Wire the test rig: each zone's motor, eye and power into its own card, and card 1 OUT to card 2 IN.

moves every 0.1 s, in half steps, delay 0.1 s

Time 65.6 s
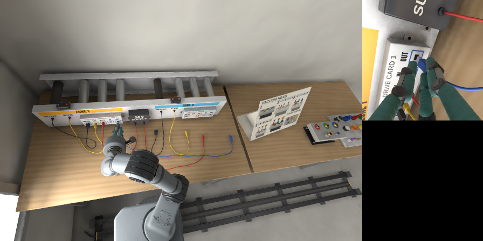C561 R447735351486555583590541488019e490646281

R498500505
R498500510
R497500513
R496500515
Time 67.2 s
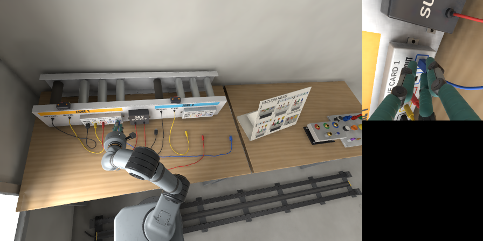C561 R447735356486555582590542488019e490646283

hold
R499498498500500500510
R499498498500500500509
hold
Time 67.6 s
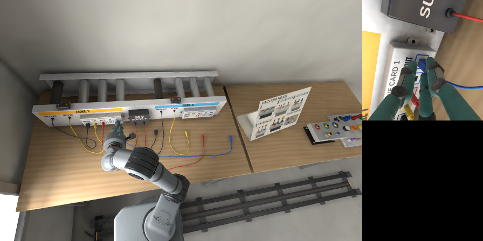C561 R447735356486555582590542488024e490646283

hold
R501500497
R501494488
R504484476
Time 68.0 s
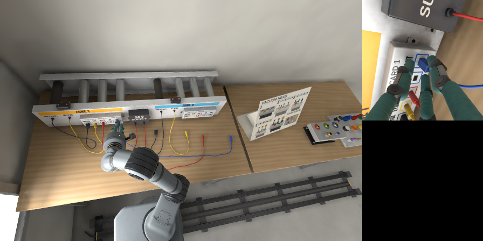C561 R447734355486555583590542488028e490646283

R507476456
R511470441500504500500
R512468425497506499500
R513472413496508500500
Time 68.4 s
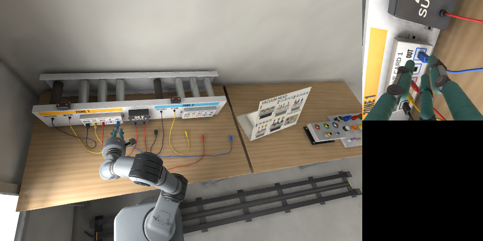C561 R449728343487555583590542486028e495641276

R515478405496508500500
R515482405496510497500
R514488415496510497500
R512492429495510498500
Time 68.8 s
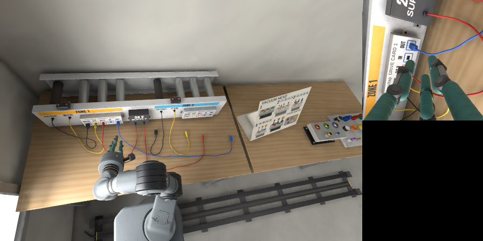C561 R452724323492557582589541480028e498638270

R511494450495508498500
R505496466497508499500
R503498483
R499500494
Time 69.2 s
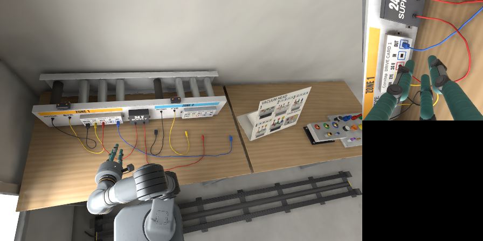C561 R453723316496558581588541475028e497638268

hold
hold
hold
hold
B500497500
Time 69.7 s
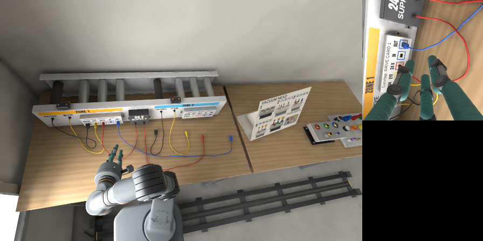C561 R453723315496558581588541475028e497638268

B500490500
B500482500
B500475499
B500468499
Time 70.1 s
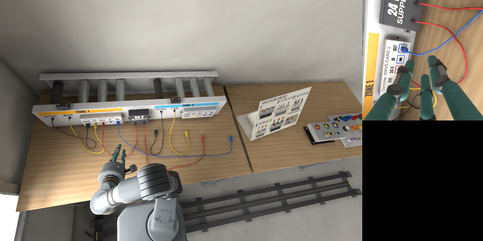C561 R460723317497558581588541474028e503638269

B500462499
B500455499
B500450499
B500445499
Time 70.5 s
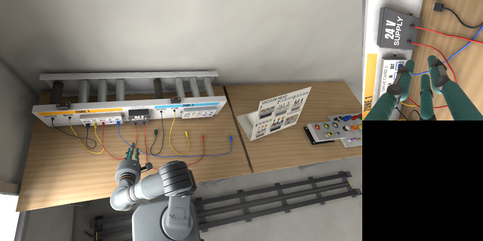C561 R479723320497558581588541474028e522638272

B501440499
B501436499
B500433499
B500431499
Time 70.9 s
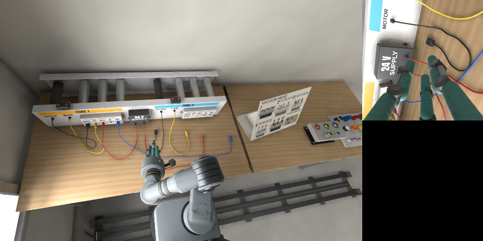C561 R506723324497558581588541474028e548638276

B501428499
B501427499
B500427499
B501427499
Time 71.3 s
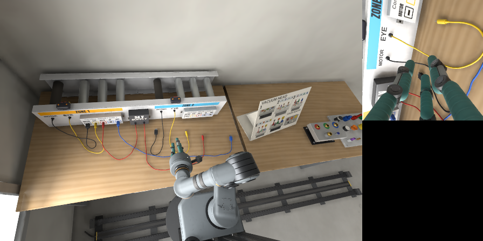C561 R537723330497558581588541474028e580638281

B501428499
B501430498
B501432498
B501437499
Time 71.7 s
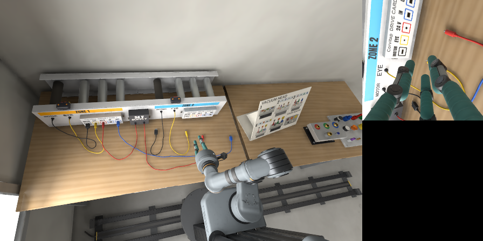C561 R567723335497558581587541473028e610638286

B501440499
B501445499
B501449499
B500455499
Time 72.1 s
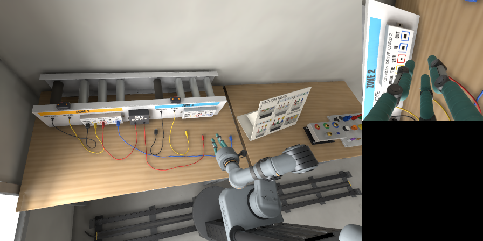C561 R591723339498558581587541473028e634638291

B500461499
R497500499499500498500 B501467500
B501474500
B500482500
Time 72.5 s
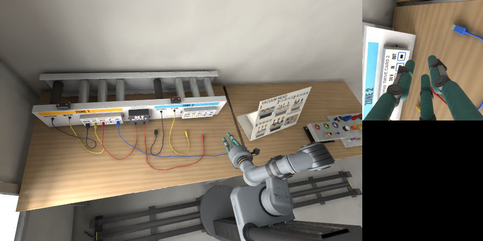C561 R606723342498559581588540473028e648638293

B500489500
hold
hold
hold
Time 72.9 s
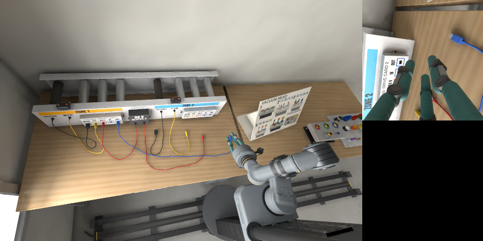C561 R609723342498559581588540473028e651638293

hold
hold
hold
hold
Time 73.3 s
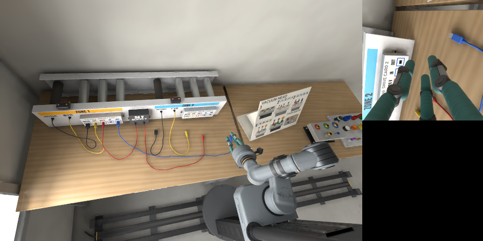C561 R609723342498559581588540473028e651638293

R479504493
R453506486
R422510478
R402514473500498500500
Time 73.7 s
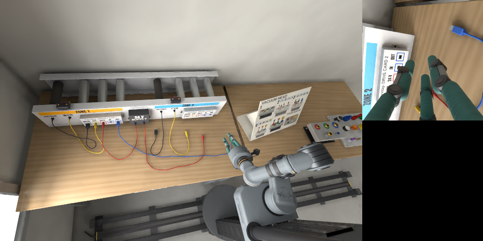C561 R599724339498559581588540473028e642640292

R394520470
R396528471
R416544484
R440556496501496502500
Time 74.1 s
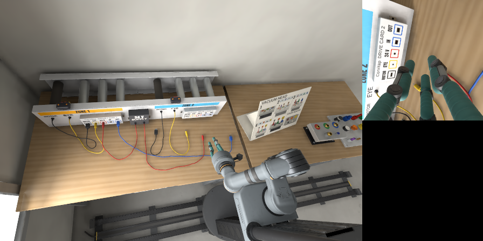C561 R578730334499559581588539473028e622647287

R467552505
R487538506
R497520504
hold
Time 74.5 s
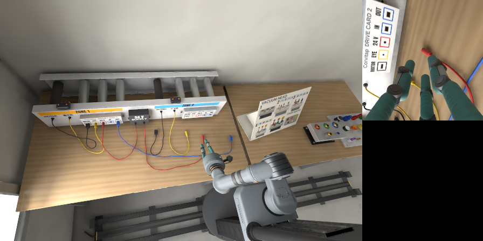C561 R574739334497558581588540474028e615653286

hold
hold
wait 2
R503502501
hold
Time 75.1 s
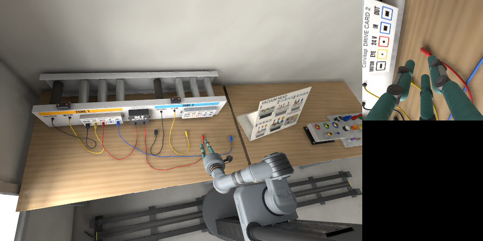C561 R574739334497559581588540474028e615652286

R501500502
hold
hold
R501506515500500500497
R503514532
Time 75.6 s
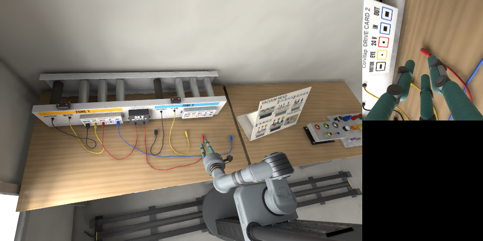C561 R574739335497559581588540474028e615652287

R505522547
R505526551
R503530541
R502530530
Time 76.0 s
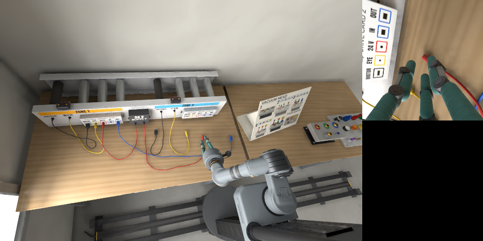C561 R575744345497559581588540474025e614655291

R499524516
R501518506
R500510500
R500504500
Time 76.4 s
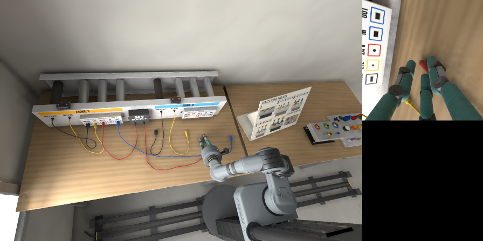C561 R575748348497558581588540474025e612658292

hold
hold
R498504501498500501490
R498504501498500501490
R498504501500500500490
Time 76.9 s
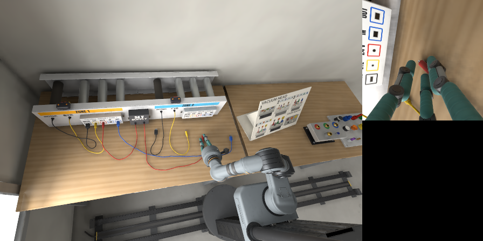C561 R576749348497559581588540474021e613658292

R496502502500498500479
hold
hold
hold
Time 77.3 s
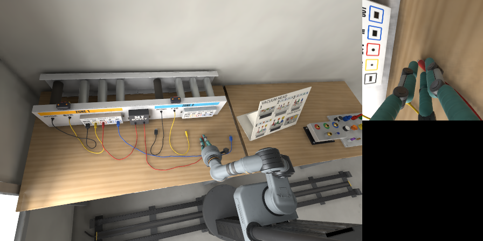C561 R575749348496559581588540475016e613658292

hold
R500494500
R500484500
R500468504
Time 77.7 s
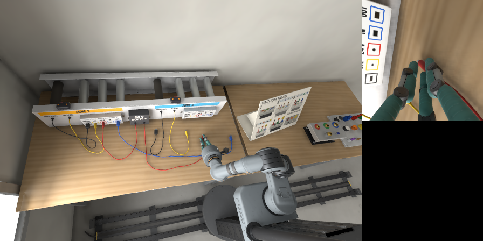C561 R575747348496559581588540475015e613657293

R495454513500498500500
R489452532500494500500
R483458555500492500500
R481468570502490499500
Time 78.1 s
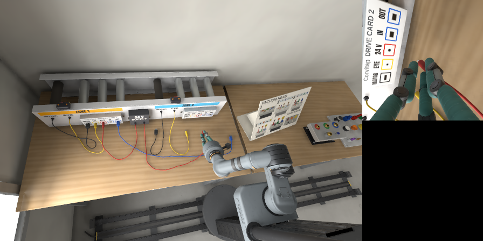C561 R573738354494559580589540478015e619652297

R480480572503490501500
R483488564503490501500
R488494553500490500500
R491498540500492500500
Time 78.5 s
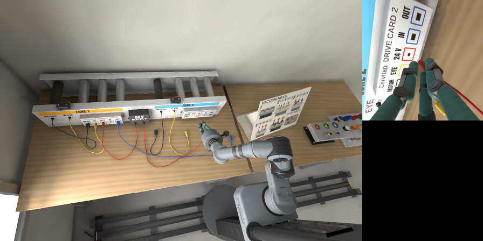C561 R569735368488559580590540484015e621651304

R494500528
R496500515
R498500505
hold
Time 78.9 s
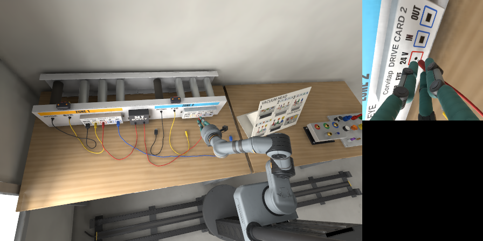C561 R568735372487559580591540486015e622652306

hold
R500500504
R498500510
R497502513
R497502513
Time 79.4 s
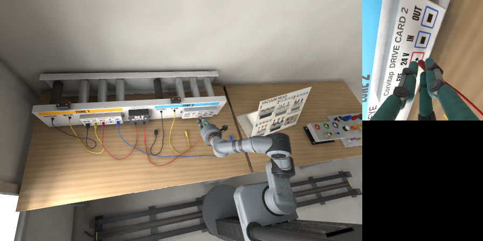C561 R568735374487559580590540485015e621652307

R498500510
R499500512
R501500515
R502500521
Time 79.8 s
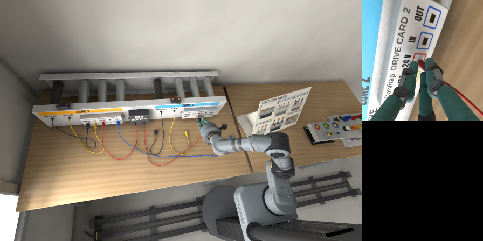C561 R568735375487559579591540485015e621652308

R502502526
R504502530
R505502524
hold
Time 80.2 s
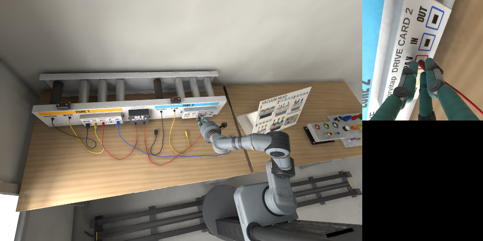C561 R567735376486560579591540486016e622652309

R503500519
R501500511
R500500504
R500500500e503510496
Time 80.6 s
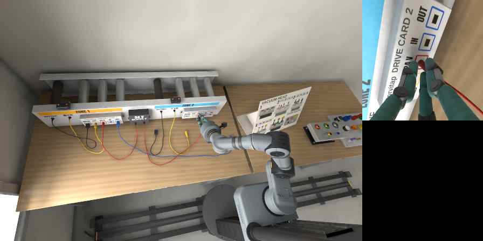C561 R567735376486560579591540485016e621652309

R502500499e501508497
hold
hold
hold
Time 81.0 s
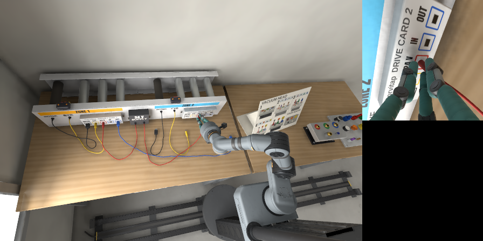C561 R567735376487559580591540486016e622653308

R502498499500500500510
R501498497500500500509
hold
hold
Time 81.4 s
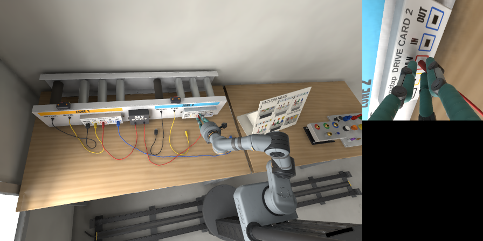C561 R568735376487559580590540486025e622653308

R499498498
R501492488
R503484474
R497476454
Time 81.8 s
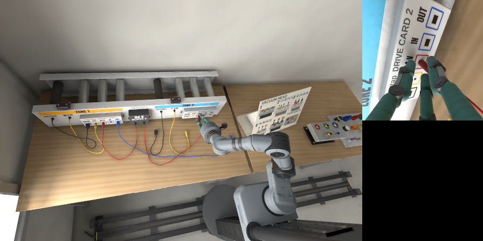C561 R568734374487559580590540486025e623652307

R490472436
R472482420500500500500
R454496416500498500500
R439512418
